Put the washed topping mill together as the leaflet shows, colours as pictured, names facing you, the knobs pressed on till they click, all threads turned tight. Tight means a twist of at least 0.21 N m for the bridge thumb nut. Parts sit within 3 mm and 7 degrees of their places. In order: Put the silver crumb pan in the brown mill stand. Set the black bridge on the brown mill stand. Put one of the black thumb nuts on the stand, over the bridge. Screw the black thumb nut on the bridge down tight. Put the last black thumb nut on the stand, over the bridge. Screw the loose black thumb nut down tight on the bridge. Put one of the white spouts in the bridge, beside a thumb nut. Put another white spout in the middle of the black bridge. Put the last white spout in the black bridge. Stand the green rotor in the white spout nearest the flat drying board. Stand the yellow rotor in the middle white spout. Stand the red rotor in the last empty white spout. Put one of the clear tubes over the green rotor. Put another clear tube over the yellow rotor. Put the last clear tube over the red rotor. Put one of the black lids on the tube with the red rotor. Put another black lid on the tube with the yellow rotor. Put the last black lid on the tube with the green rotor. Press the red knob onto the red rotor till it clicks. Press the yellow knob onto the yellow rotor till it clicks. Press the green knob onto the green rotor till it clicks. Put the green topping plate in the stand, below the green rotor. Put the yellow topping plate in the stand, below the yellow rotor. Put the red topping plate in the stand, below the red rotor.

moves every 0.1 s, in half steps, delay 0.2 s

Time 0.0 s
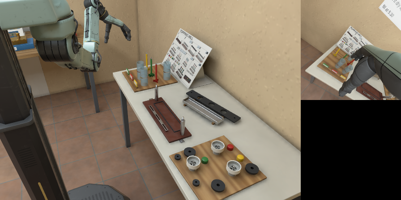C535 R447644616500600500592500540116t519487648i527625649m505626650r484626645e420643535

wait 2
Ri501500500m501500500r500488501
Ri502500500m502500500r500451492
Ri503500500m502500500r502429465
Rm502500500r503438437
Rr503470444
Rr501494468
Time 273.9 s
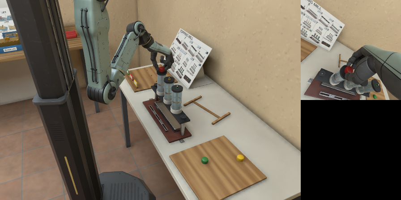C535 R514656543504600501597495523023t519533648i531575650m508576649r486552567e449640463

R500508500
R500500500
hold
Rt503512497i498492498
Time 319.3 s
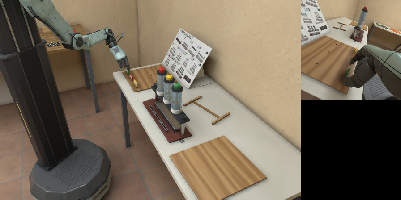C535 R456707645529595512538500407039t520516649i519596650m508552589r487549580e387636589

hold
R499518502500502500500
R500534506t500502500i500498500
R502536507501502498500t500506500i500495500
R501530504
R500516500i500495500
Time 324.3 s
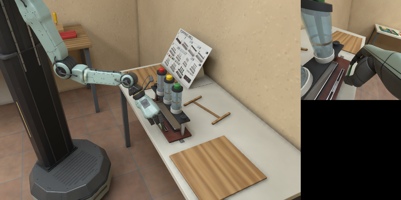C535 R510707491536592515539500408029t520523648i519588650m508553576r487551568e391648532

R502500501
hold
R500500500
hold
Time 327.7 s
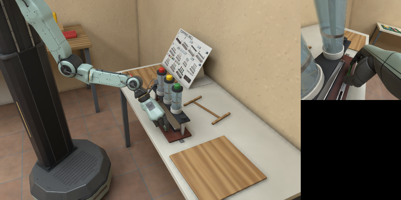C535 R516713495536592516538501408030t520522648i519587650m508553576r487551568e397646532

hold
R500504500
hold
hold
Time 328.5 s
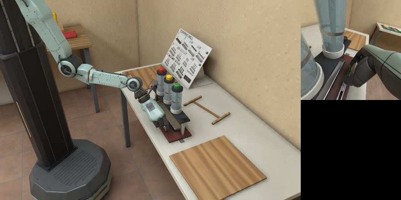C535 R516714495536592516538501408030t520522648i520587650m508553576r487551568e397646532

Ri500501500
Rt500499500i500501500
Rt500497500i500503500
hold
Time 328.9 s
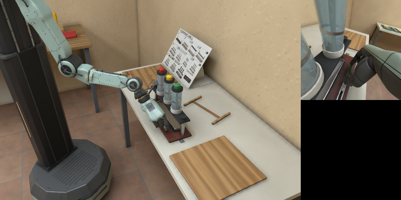C535 R516714495536592516538501408033t520520649i519589650m508553576r487551568e397646532

Rm500500501r500500501
Rt500501500i500501500m500499506r500499506
Ri500501500m500500507
Rm500500507r500499507
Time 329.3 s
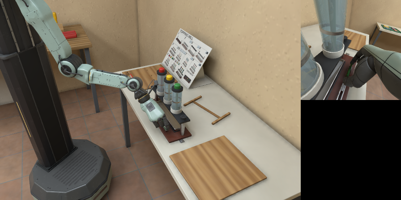C535 R516714495536592516538501408036t520518649i519592650m508553576r487551568e397646532

Ri500501500m500500507r500499506
Rm500499506r500499505
Rt499500500
R498496499t499498500i500502500m500500502r500500502
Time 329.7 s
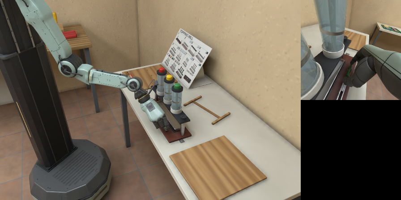C535 R516714495536592516538501408035t520519649i519593650m508553584r487549575e398646532

R498478499i500503500
R497460505t500498500
R491448527
R480448553t500499500
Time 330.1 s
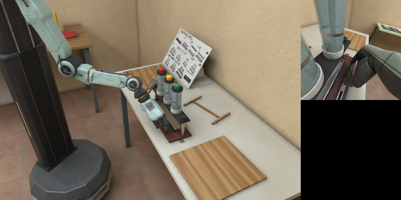C535 R516712495536592516538501408037t519518649i519595650m508552589r487549580e397646532

R469460577498500501500
R463478592
R461490599499500502500
R461496599501500504500
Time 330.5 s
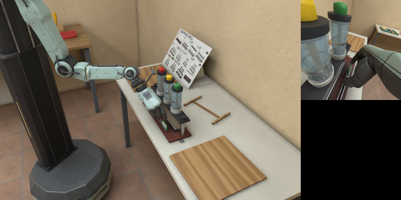C535 R511702505536592515538500408039t519517649i519596650m508552589r487549580e390648536

R461496599
R461496599
R461498601499500502500
R461498601499500504500
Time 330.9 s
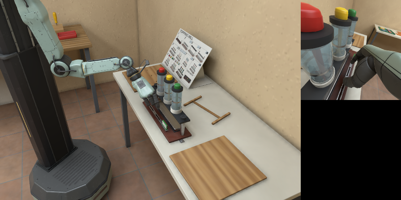C535 R504700524535593514538500407039t519516649i519596650m508552589r487549580e382650541

R461496601
R459496601501498504500
R459498599
R461498599
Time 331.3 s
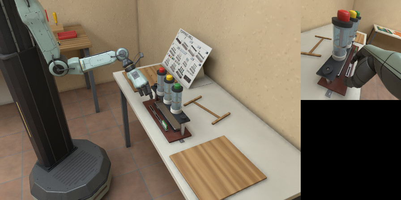C535 R494699549534593513537499407039t519516649i519596650m508552589r487549580e377651544

R461496601501500504500
R461496601
R461498601499498504500
R461498601499498504500
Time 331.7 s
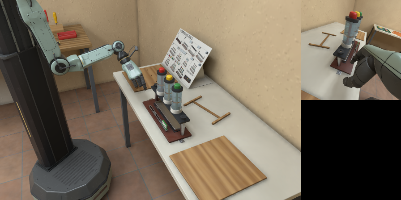C535 R485698570532594513537500407039t519516649i519596650m508552589r487549580e377651547

R461498599
R463506594501500504500
R472522575
R481536555
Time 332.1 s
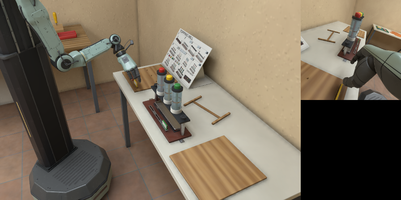C535 R476697592531594512537499407039t519516649i519596650m508552589r487549580e379650555

R488540528
R495534509
R500520500
hold
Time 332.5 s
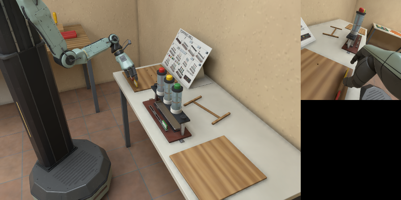C535 R471703604530595511537499407039t519516649i519596650m508552589r487549580e382648561

hold
hold
hold
hold
hold
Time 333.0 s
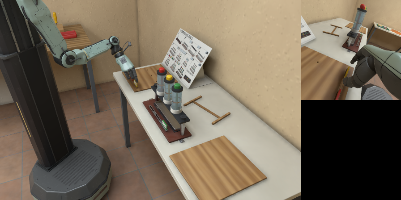C535 R471706604529595512537500407039t519516649i519596650m508552589r487549580e382648561

R504518499
R507536496t500502500i500498500
R507538498t500505500i500495500
R502530499
R500516500t500504500i500495500
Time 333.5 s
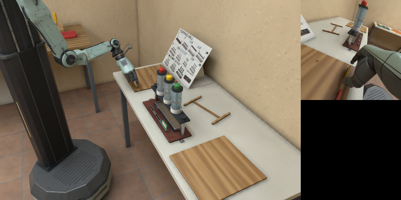C535 R472711604529595512537500407038t519517649i519595650m508552589r487549580e382648561

Rt500504500i500495500
Ri500495500
Rt500501500i500498500
Rt501507499i501492499m500500498r500500498
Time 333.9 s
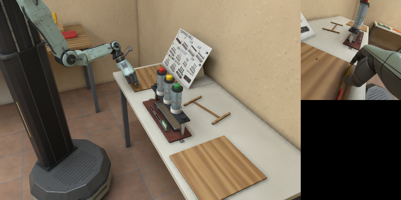C535 R473714604530595512537500407031t519521649i519590650m508552589r487549580e383648562

Rt501514498i502486498m500500496r500500496
R500496500t501516497i502484497
R500480500t501518497i502483497m500500496r500500496
R501462496m500500496r500500497
R505448483m500500496r500500497
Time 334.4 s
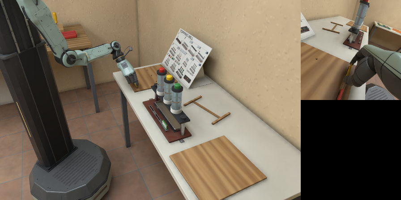C535 R473714604529595512537500407029t519522649i520588650m508552587r487549577e383648561

R510446463m500500496r500501497
R518458439
R524472417m500500496r500501497
R527486406
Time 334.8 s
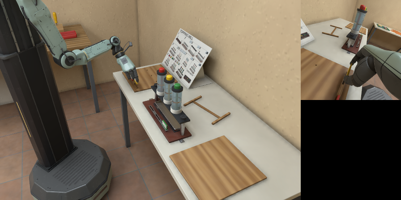C535 R474704600529595512537500407029t519523649i519588650m508552581r487549573e381649558

R528492404m500501497r500501497
R528496404499500496500
R528498404
R528500404m500501499r500501499
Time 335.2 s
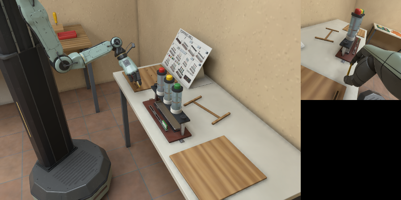C535 R479700580529595513538501407029t519523649i519588650m508553577r487550570e377650550

R528500404
R528498404501500498500
R528498404
R528498404499500498500
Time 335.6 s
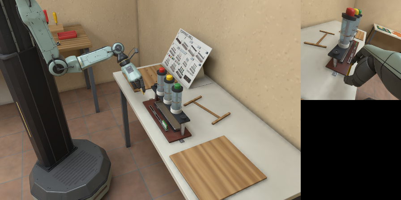C535 R486699559530595513538500408030t519523649i519588650m508554576r487551568e374651545

R530498404
R530498404499500496500
R530498404
R527504406
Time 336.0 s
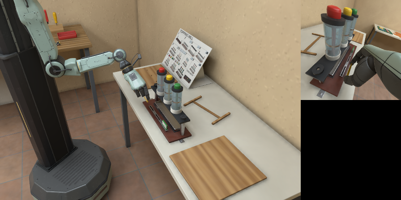C535 R492699538530594514539501408030t519523649i519588650m508554576r487552568e374651542

R525514414
R518532439
R512544464
R506544485
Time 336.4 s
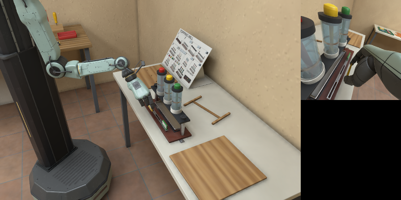C535 R497700520531594514539501408030t519523649i519588650m508554576r487552568e378651539

R503532497
R499518502
hold
hold
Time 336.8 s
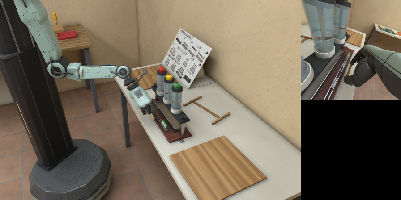C535 R499709513532594514539500408030t519523649i519588650m508554576r487552568e380651538

hold
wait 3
R502500501
R506500500502500501500
R510500501504500501500
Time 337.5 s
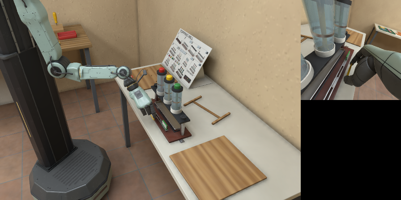C535 R499709513532594513539500408030t519523649i519588650m508554576r487552568e380651538

R512500503504500501500
R512500503504500501500
R510500503
R510500503502500501500
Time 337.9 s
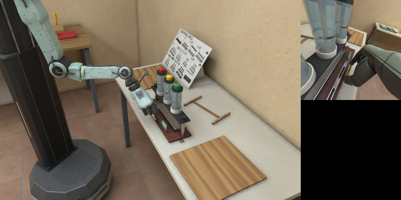C535 R501710514531594516539502408030t519523649i519588650m508554576r487552568e382650538

R510500503504500501500
R512500503504500501500
R512500503504500501500
R510500503
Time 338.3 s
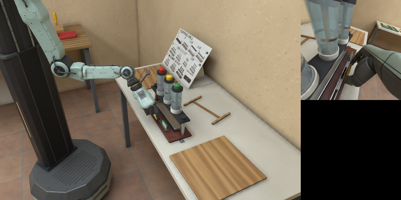C535 R504710514531593518538505408030t519523649i519588650m508554576r487552568e385650538

R510500501502500501500
R510500503504500501500
R512500503
R508502502502500501500
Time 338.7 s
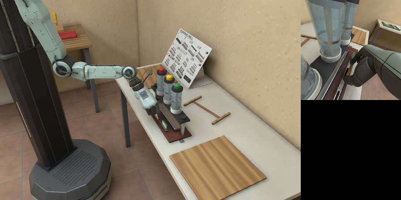C535 R506710515530593519538507408030t519523649i519588650m508554576r487552568e387649537

R504504501
R500506500
R500506500
R501504498
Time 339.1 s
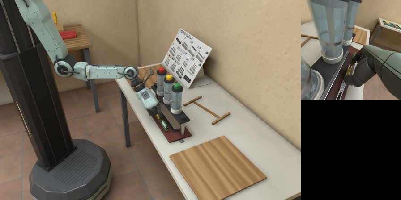C535 R507711515530593521538509408030t519523649i519588650m508554576r487552568e389648537

R502502494
R501504496498500501500
R500508500490500499500
R499510504488500497500
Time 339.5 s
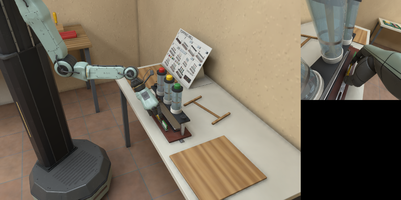C535 R508711515530593521539508408030t520522649i520587650m508554576r487552568e390648537

R501500498504500501500
hold
hold
hold
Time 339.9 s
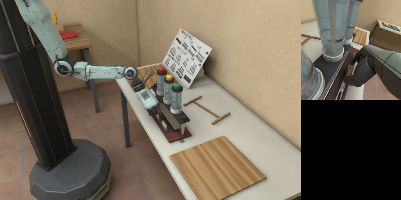C535 R508711515530593520539507408030t519522649i520587650m508554576r487552568e389649538

hold
hold
R501494498
R501490498
